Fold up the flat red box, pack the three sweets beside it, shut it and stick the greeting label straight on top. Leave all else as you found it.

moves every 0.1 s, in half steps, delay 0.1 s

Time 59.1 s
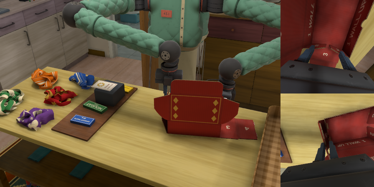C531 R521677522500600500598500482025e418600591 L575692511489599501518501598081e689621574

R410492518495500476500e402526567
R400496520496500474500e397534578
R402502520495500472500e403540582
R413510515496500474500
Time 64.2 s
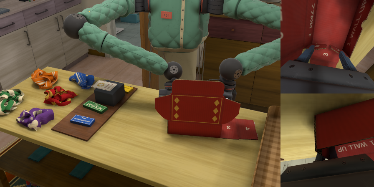C531 R524702518490580440598499482012e418611590 L575692510489599501518501598082e689621574

R501496504
R501496504499500498496
hold
hold
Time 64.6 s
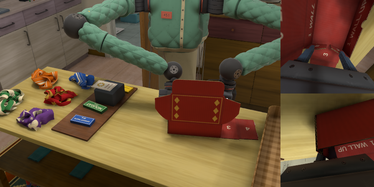C531 R523702518490580441598499482010e418611590 L575692510489599501518501598082e690621574

hold
R501496504501500497497
R501496504500500496497
R501496502499500496497
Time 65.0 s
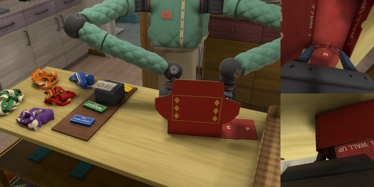C531 R523702518490580441598499482009e418611590 L575692510489599501518501598082e690621574

hold
hold
hold
R501494502504498494511
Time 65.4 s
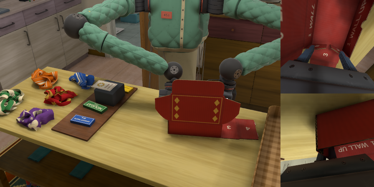C531 R523702518489580441598500482009e418611590 L575692510489599501518501598082e690621574

R501498502506498493500
R501508502506498493500
R499518503505500496492
R494518502503500501500
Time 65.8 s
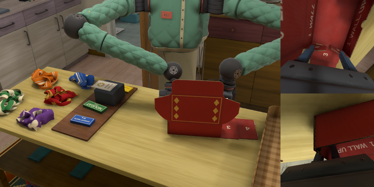C531 R524703518492582443599498483020e418611590 L575692510489599501518501598082e689621574

R494510502
R494508502501500502494
R496506501500500500495
hold
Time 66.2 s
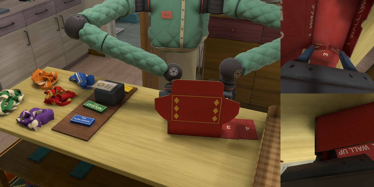C531 R523705518490582444598500483011e418612590 L575692510489599501518501598082e689621574

R498506501500500500496
hold
hold
hold
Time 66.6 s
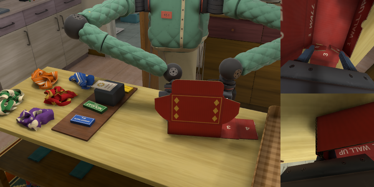C531 R523705518490583444598500482009e419612590 L575692510489599501518501598082e689621574

R498506501497500499497
R500506500497500499497
R500506500497500499497
hold
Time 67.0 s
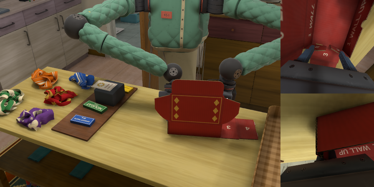C531 R523705518490583444598500483008e419612589 L575692510489599501518501598082e689621574

R500510500
R499518503499498498500
R499526503
R499534503
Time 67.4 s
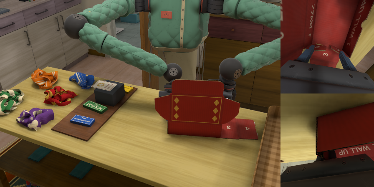C531 R523705518490583444599500483008e419612589 L575692510489599501518501598082e689621574

R499540503
R499546503
R499550503
R499552503
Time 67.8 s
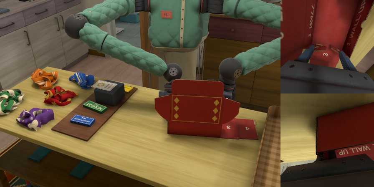C531 R523705518490582444599500483008e419613589 L575692510489599501518501598082e689621574

R499554503
hold
R498500501500500500500 L498500501500500500500
hold
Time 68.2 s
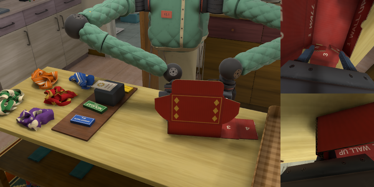C531 R523705518490583444598500483008e419613589 L575692510489599501518501598082e689621574

R500500500 L500500500
R501500502500500500508
hold
hold
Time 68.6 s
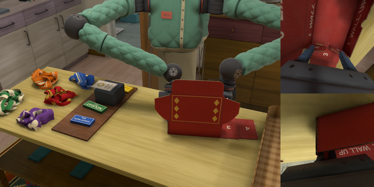C531 R523705518490583444599500483008e418612590 L575692510489599501517501598082e689621574

R499508503497502499509
R497516503
R497524503
R497532503
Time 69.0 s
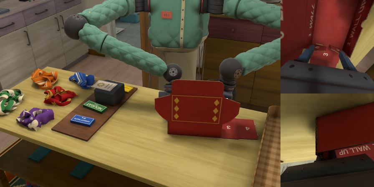C531 R523705518490582444598500482009e418613590 L575692510489599501517501598082e689621574

hold
hold
R497530503
hold
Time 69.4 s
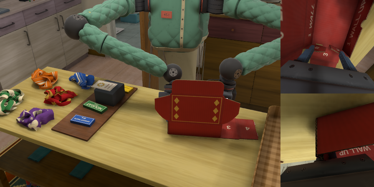C531 R523705518490582444598500482009e418613590 L575692510489599501518501598082e689621574

hold
hold
hold
hold
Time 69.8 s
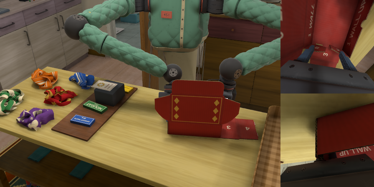C531 R523706518490583445598500482010e419613589 L575692510489599501518501598083e689621574

hold
R499530503496500501509
R499536503
R499538503
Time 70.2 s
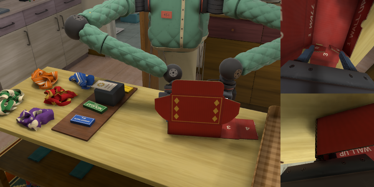C531 R523706518490583446598500482010e419613589 L575692510489599501518501598083e689621574

R496540501492500501509
hold
hold
hold
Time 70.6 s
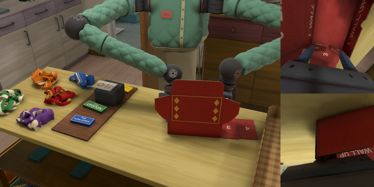C531 R523707518491585448598500482010e419614589 L575692510489599501518501598082e689621574

hold
hold
hold
hold
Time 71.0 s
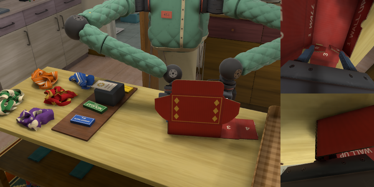C531 R523707518491585448598500482010e419614589 L575692510489599501518501598082e689621574

R497522497488500503510 L511490506499506498497
R496508495490498502518 L529480512499514496488
R500498494497498499500 L548480511497528493500
R501494493507500497523 L559486507496540489491
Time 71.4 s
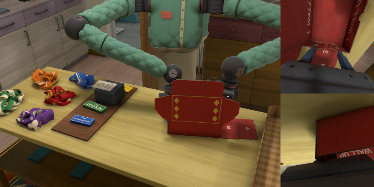C531 R523707518491585449599500483021e419613589 L579690511490600501525501597070e691621575

R502498495520500496500 L564494503497548488500
R504496500528500495505 L563500501497552488495
R505494502535500495500 L551506499497554493500e513494512
R504500505535500495500 L539514495497552499497
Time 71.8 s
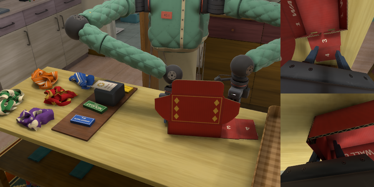C531 R524707517494593464598500483038e420612589 L593690511499600500557500582056e697619581

R504508505536500492500 L533520491496552501500
R503520503536500492500 L529524491499552503496
R501526502534500493500 L529524491499554503500
R501526502526498496503 L527524491499554503497
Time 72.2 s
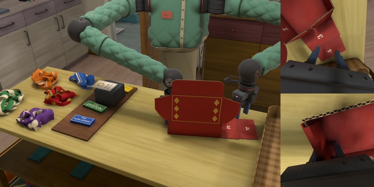C531 R525709517499600490598500482038e422615587 L600695509497600500584502554049e701619584

R501524502514500499500 L527524493497554503500
R499522503504500500500 L529524491497554503496
L530526490499554503500e501510502
L528524489499552503500e500504500
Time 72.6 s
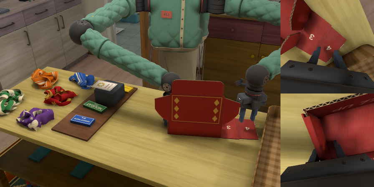C531 R525710517502600500599498483041e424619587 L606700507495600500599505516042e704621587

L524520490499548503500
L521514494499540503500
L512506497498522501500
L502502499500506500497
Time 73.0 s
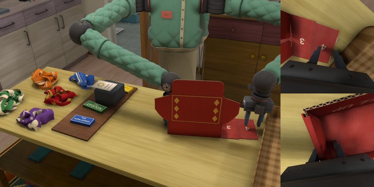C531 R525710517502600500599498483040e424619587 L611705505493600501598507484042e705622589

L498498501
L498496501500500500500
hold
hold
hold
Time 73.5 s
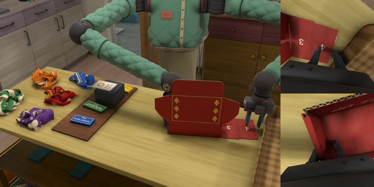C531 R525710517502600500599498483040e424619587 L611705505493600501598507483039e705622589

hold
L498498501
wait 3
L500508500499500498500
L501520502
L501526502
L499524503
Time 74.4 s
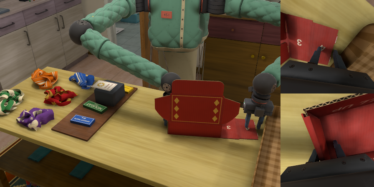C531 R525710517502600500599498483040e424619587 L612708505494600501598507483039e705623588

L493514503
L488506503
L486506503
L484504504
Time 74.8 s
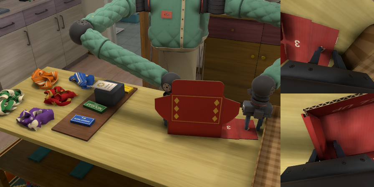C531 R525710517502600500599498483040e424619587 L611710505494600501598506483038e704624588

L484496504
L487486505
L486474503
L483464505
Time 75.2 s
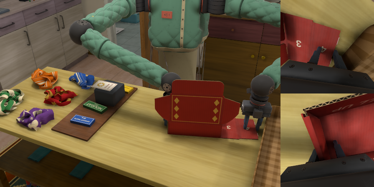C531 R525710517502600500599498483040e424619587 L610709505495600501598505483041e704624587

L476460505
L468460506
L456458509
L446462511e478492477
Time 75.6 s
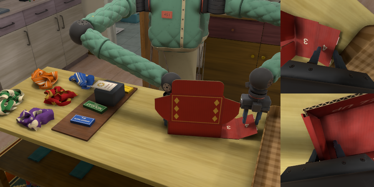C531 R525710517502600500599499483040e424619587 L608700505496600501599504484041e703622587

L436474513e474494474
L440484511500502506500
L499498503
L561514491
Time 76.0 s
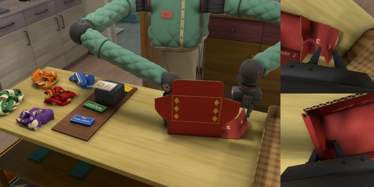C531 R525710517502600500599498483041e424619587 L598693507496600501599504484040e699619583

L575548489
L550572495
L520556501
hold
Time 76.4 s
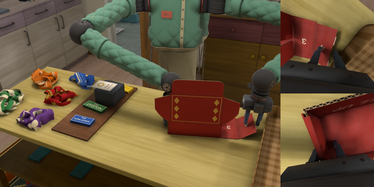C531 R525710517502600500599498483040e424619587 L611705505493600502598507483039e704622588

hold
L498496501
hold
hold
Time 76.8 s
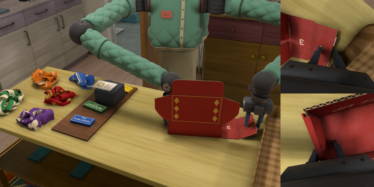C531 R525710517502600500599498483040e424619587 L611705505493600501598507483039e705623589

L474484506e484494483
L450470509499500498461e473488470
L437460510499500492500
L434466511497502488500
